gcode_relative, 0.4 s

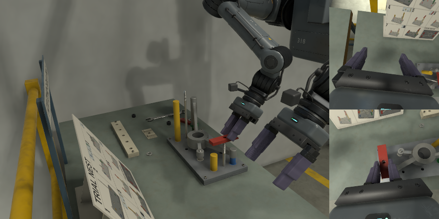R 451 14 138, 65 0 -76, 0 -100 0, 26. L 570 317 242, 66 -9 -74, -13 -99 0, 92. Camera 919 677 587, -32 -86 -40, -92 38 -6

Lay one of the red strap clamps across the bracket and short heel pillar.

T1 G91 G1 X1.2 Y1.3 Z-4.8 A-0.1 B-0.4 C0.0 S0.0
